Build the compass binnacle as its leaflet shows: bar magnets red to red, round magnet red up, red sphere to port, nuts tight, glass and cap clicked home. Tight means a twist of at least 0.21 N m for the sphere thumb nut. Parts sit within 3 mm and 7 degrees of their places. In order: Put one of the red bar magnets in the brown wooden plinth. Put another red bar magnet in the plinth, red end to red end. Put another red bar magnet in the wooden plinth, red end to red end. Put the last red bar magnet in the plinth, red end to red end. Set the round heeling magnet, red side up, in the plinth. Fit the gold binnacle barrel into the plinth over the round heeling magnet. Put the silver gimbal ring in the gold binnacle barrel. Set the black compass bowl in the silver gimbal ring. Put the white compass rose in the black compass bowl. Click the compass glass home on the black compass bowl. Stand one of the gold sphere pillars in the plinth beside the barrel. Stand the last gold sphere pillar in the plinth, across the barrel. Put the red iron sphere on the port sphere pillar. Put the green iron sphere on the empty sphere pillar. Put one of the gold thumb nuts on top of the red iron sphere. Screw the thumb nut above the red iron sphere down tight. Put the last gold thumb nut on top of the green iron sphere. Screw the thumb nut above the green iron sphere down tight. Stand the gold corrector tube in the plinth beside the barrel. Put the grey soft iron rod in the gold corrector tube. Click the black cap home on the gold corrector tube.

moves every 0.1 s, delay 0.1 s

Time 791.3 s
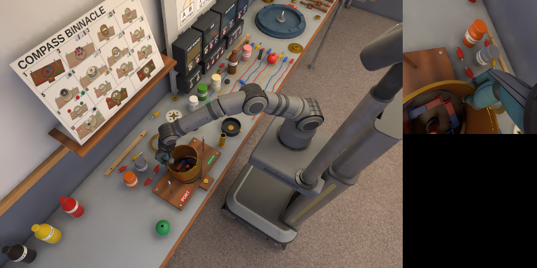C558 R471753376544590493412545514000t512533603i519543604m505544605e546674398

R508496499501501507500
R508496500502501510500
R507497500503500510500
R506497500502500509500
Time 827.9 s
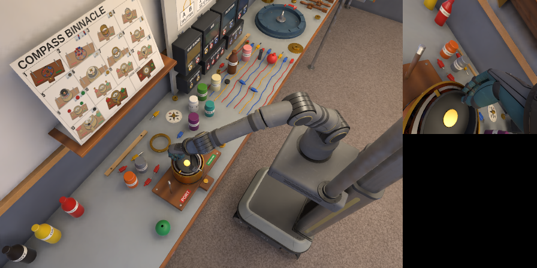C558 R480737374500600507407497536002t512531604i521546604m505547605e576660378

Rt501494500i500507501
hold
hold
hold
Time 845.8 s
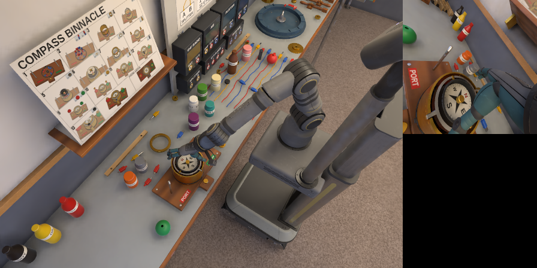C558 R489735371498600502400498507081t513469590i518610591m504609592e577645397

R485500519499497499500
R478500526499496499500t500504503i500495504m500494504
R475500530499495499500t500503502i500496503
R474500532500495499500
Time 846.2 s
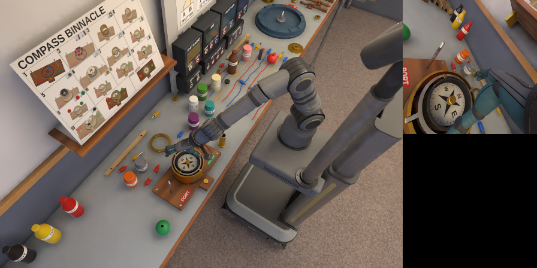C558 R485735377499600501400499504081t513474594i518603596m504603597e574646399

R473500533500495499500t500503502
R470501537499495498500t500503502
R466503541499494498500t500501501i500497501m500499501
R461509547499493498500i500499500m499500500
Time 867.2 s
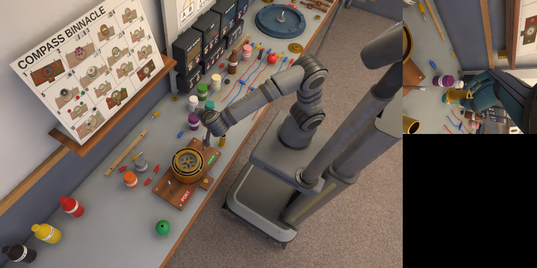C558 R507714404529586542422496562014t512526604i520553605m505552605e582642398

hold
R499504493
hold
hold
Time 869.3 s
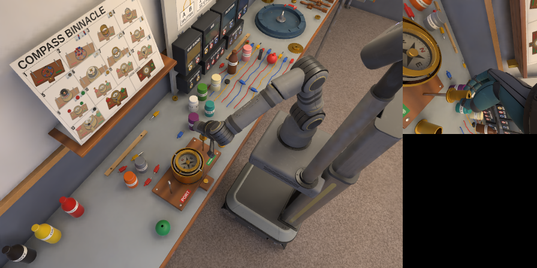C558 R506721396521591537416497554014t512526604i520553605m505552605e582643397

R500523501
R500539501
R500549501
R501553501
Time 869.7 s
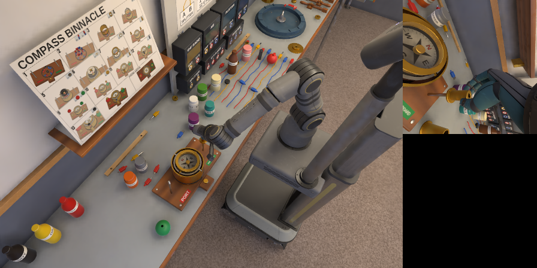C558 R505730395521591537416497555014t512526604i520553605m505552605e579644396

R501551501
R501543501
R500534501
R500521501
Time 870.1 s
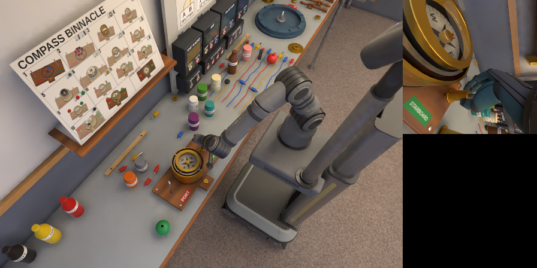C558 R506746396521590537416498555014t512526604i520552605m505552605e571649392

hold
hold
hold
Rt503517495
hold
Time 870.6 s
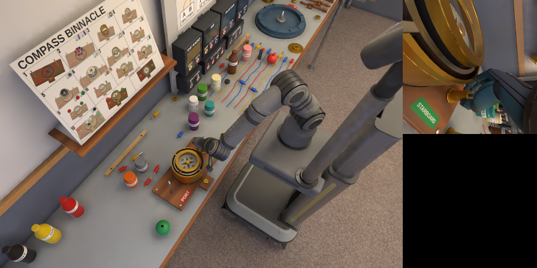C558 R506750395521591537416497554014t512526604i520552605m505552605e569651391

Rt501509498i499495499m500496499
Rt499500500i500499500m500499500
Rt499499500i500501500m500501500
Rt500499500i500502500m500502500
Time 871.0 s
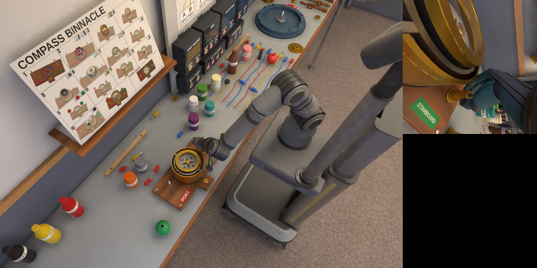C558 R505750395521591537416497554016t512524605i520553605m505552605e569651391

Rt500499499m500502499
Rt500498500i500503500m500503500
Rt500491500i500508500m500509500
Rt500493500
hold
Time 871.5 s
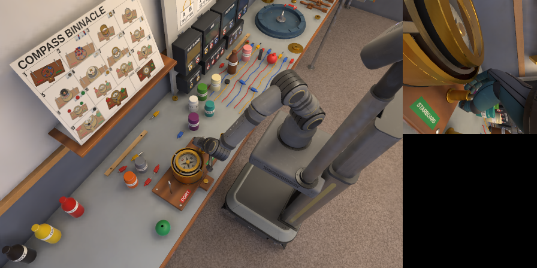C558 R506750395521591537416497554027t512519604i520559605m505559605e569651391

Rt501498500
hold
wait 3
R500495501
R501486501
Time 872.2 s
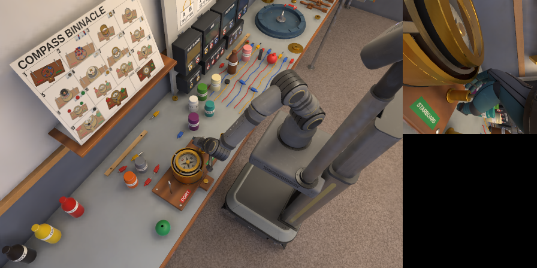C558 R506750395521591537416497554035t513515604i520563605m505563605e569651391

R501477501
R501470502
R500464501
R500459501
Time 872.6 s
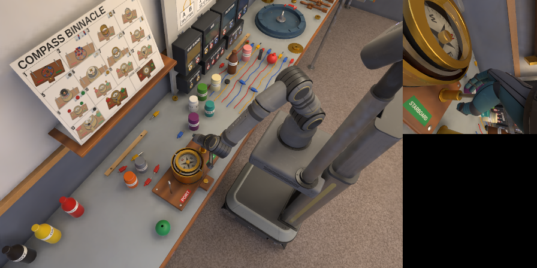C558 R506742396521591537416497554035t513515604i520563605m505563605e572648392

R500456504500501500500
R502456510500502499500
R504463524500506499500
R508476543500510498500
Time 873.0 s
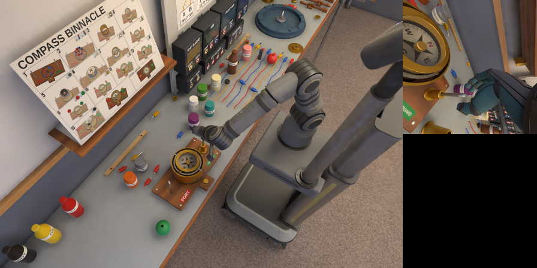C558 R506729397522591536417498555035t513515604i520563605m505563605e578644396

R511490560501515498500
R513500571501517497500
R513507576500519497500
R514510578500519497500
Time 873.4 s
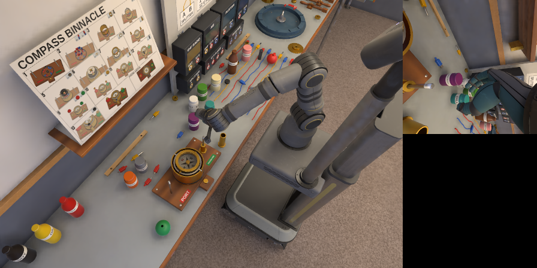C558 R509725415529590533426499568035t513515604i520563605m505563605e582642400

R515511579500519498500
R516510579500519498500
R518508579499518500500
R521505578499517502500
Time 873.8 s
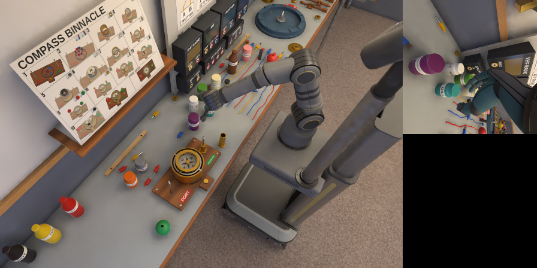C558 R514729440538589525443501582035t513515604i520563605m505563605e580643405

R524502578499516504500
R527498577499515506500
R529494576499514508500
R532491574499512511500
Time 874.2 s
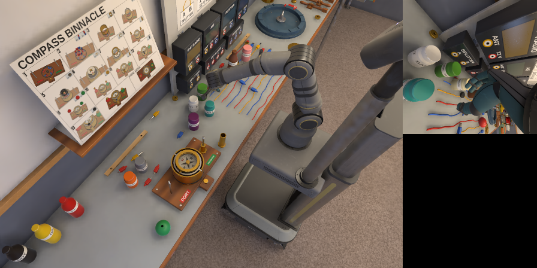C558 R521729465538591516459501591035t513515604i520563605m505563605e579643410

R534489573500511512500
R535488572500511513500
R535488572501511514500
R536488572501511514500
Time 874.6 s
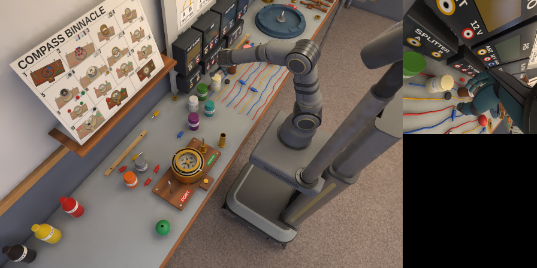C558 R531726489527596511471497596035t513515604i520563605m505563605e582643415

R536488572502511514500
R536489572501511514500
R536492572501510515500
R536495572500509516500
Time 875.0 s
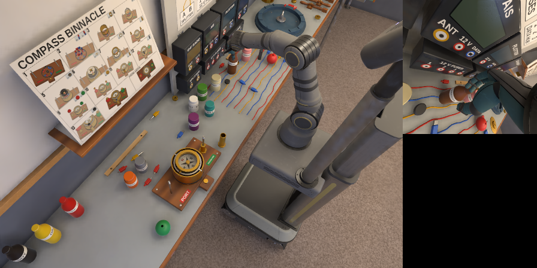C558 R542723512513599509484494599035t513515604i520563605m505563605e582644422

R537500572500508518500
R537504572499508520500
R537510572498507522500
R537514571497506523500
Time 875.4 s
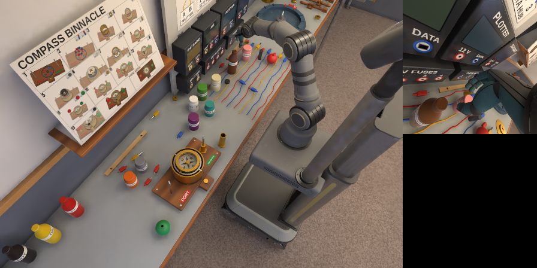C558 R553723535495600507495493600035t513515604i520563605m505563605e584648435

R537520570496505525500
R536525568496504525500
R533531561497504524500
R528538551498503521500
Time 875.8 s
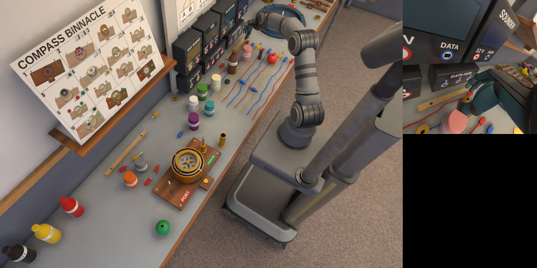C558 R564730557470595503502498600035t513515604i520563605m505563605e596660455

R521541537499503516500
R513542523499502511500
R506534512
R502522505
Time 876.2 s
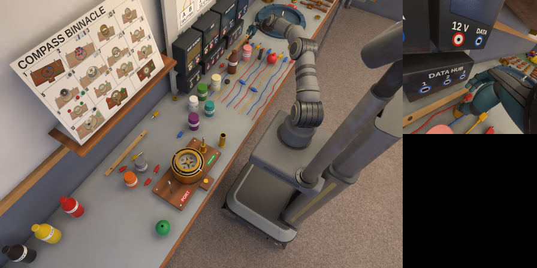C558 R570742569455589502505501600035t513515604i520563605m505563605e605679467

hold
hold
hold
hold
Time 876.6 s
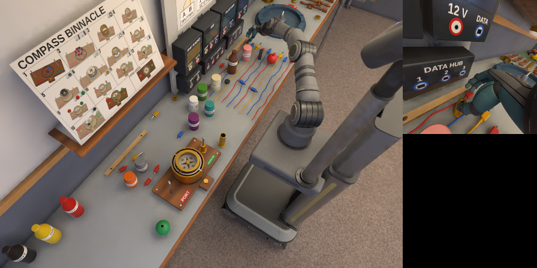C558 R570746570453588502505501600035t513515604i520563605m505563605e606684468

hold
hold
R498499499
hold
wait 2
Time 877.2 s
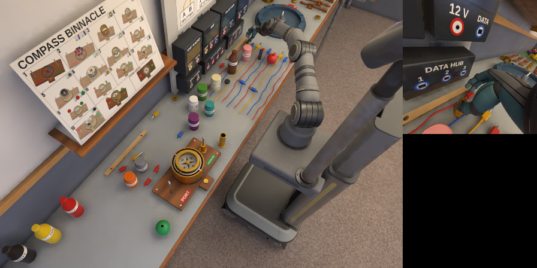C558 R570746570453588502505501600035t513515604i520563605m505563605e605683468

R499500500
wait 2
R500505500501500500500
R500511500
R500517499
R500520500
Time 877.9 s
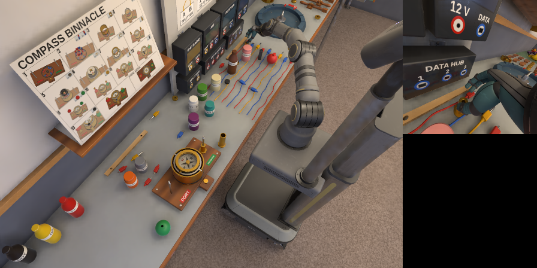C558 R570747570453588502505500600035t513515604i520563605m505563605e606684469

R500519500500499500500
R500516500
hold
R500505500
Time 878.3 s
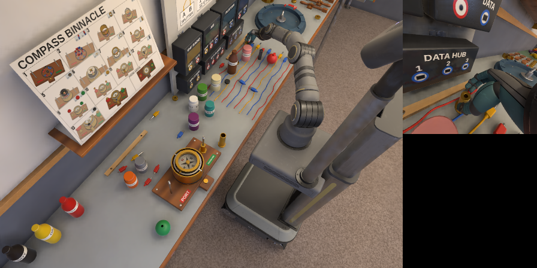C558 R570753570453588502505500600035t513515604i520563605m505563605e606687470

hold
hold
hold
hold
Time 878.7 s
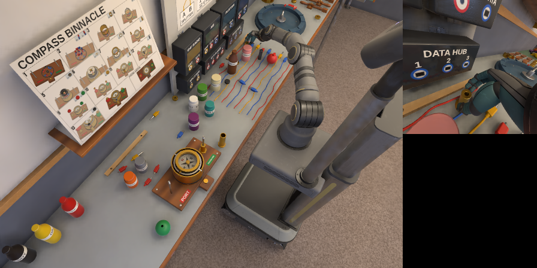C558 R570755570453588502504500600035t513515604i520563605m505563605e606688470

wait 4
Rt500506500i500495500m500495500
hold
Ri500495500m500495500
Rt500505500i500495500m500495500
Rt500504500i500495500m500495500
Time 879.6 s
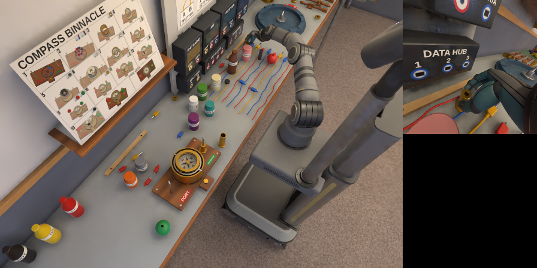C558 R570755570453588502504500600024t513521604i520558605m505558605e606688470

Rt500504500i500495500m500495500
Rt500499500i500495500m500495500
Ri500495500m500497500
Rt500505499i500498499m500498499
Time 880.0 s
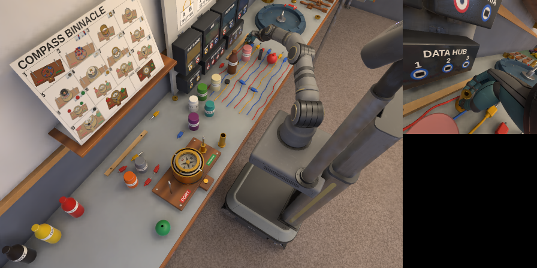C558 R570755570453588502504500600018t513522605i520552606m505553606e606688470

Rt501514496i499497498m500497498
Rt502521494i499494498m500494497
Rt502520493i499492497m499492496
R500494500t501518494
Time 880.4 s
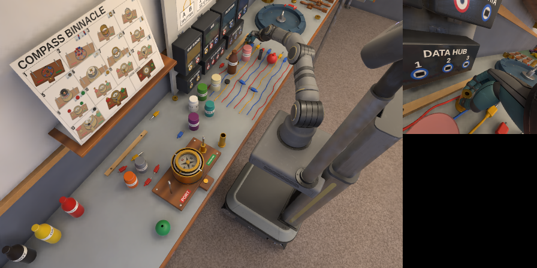C558 R570755570453588502504500600014t513526604i520552605m506553605e606688470

R500486500i498491497m499491496
R500475500
R500467499
R500458499
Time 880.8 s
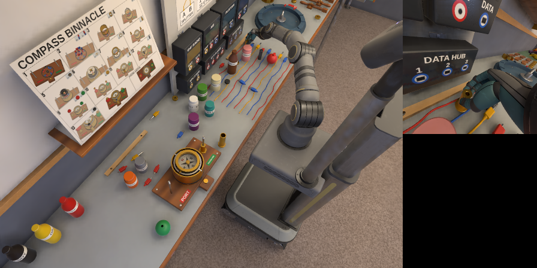C558 R570750570453588502505500600014t513526604i520551605m505553605e606686469

R499449498
R496440492499498500500
R491433484498496500500
R484435471497493500500
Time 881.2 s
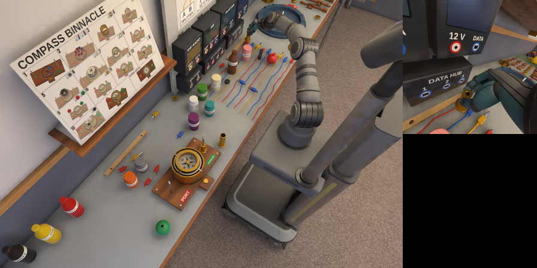C558 R570734569453588502504500600014t513526604i519551605m505553605e605678467

R476443457495490500500
R470458445494487500500
R465472436493484499500
R463483432492483499500
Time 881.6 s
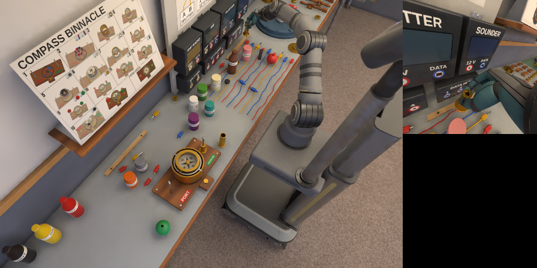C558 R562717555453588492493505600014t513526604i519551605m505553605e605664458

R461490430492482499500
R461493430492482498500e501474471
R461495430492482498500e499478472
R462496430492481498500
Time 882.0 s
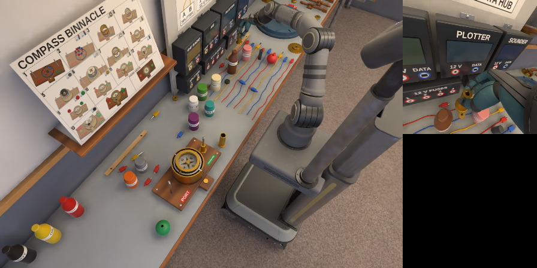C558 R550713532458588477474513596014t513526604i519551605m505553605e605653448

R461497430493480498500
R461498429494478497500
R461500429495476497500
R461502428496473498500
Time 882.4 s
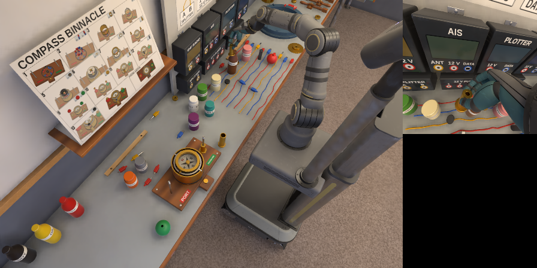C558 R538712509467587463455520587014t513526604i519551605m505553605e604647439

R461504428497471498500
R461506427498469498500
R461507427499468499500
R462508427499467499500
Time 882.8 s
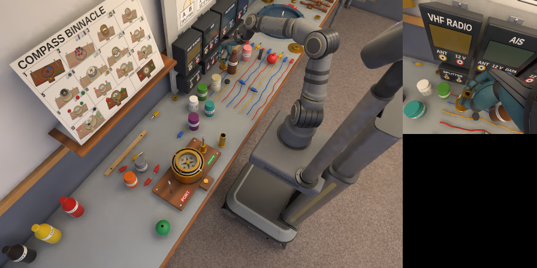C558 R526714485483586452430524568014t513526604i519551605m505553605e601644434

R463508428500467499500e491502503
R462508428500467499500
R462508427500467499500
R462507427500467500500
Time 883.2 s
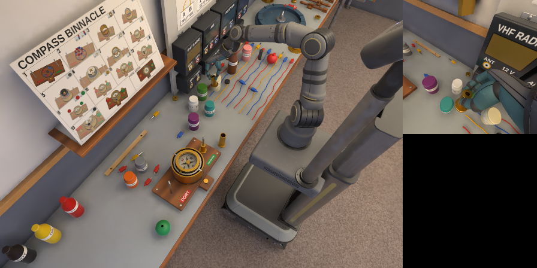C558 R515717461503586450411525538014t513526604i519551605m505553605e598644433

R463507427500468500500t500517494
R464506426500472501500
R466504426500476501500
R468502425500481503500
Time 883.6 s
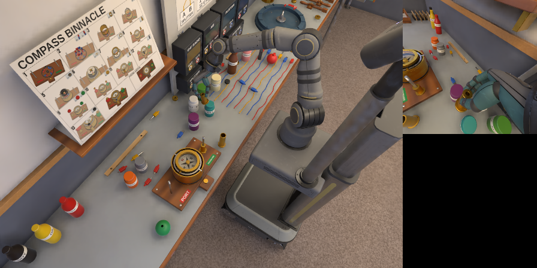C558 R503719437520587454403525505013t512526604i519551605m505553605e591647436

R470499424500487504500
R473497423499492505500
R475495423499498506500
R476493423499501507500
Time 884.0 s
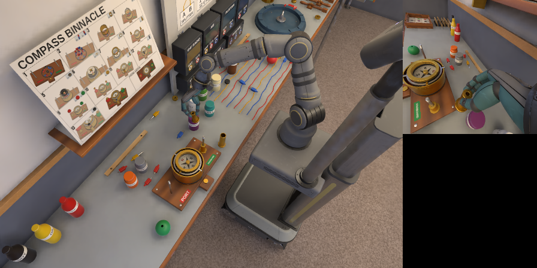C558 R494719413523587457403521490013t512526604i519551605m505553605e583648434

R477491423499504507500
R478491423498505508500
R478491424498506508500
R478491424498507508500
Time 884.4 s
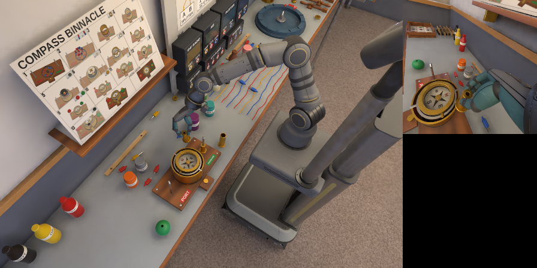C558 R486717387515588456401514494013t512526604i519551605m505553605e578647426

R478491424499507508500
R479493426499506508500
R480495431499506508500
R483501441499505507500
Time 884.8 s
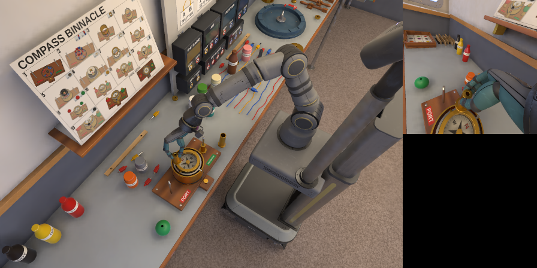C558 R479715363505589454400506500013t512526604i519551605m505553605e573647415

R486507453499504506500
R491510468
R495507483
hold
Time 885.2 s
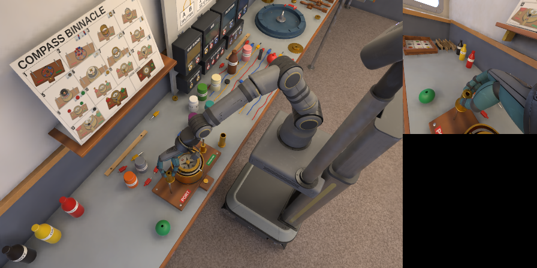C558 R475717347499588453400501504013t512526604i519551605m505553605e568649405

R499500499500501501500
hold
hold
hold
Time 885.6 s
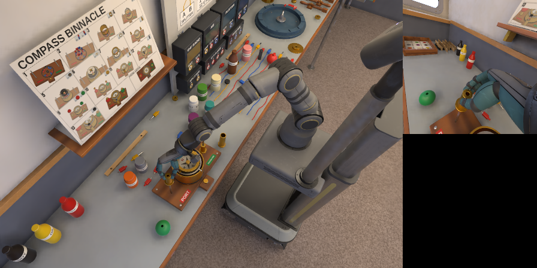C558 R474718346498588453400500505013t512526604i519551605m505553605e567650403

R500500502
R499501503502500501500
R498503504504500501500
R499504503
R500504502
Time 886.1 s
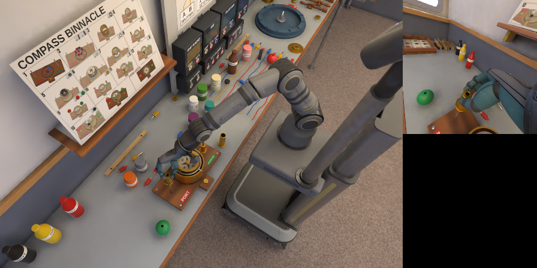C558 R474719347497590456400499505013t512526604i519551605m505553605e567650402

R500504502
R500504501
R500503501
R500499501
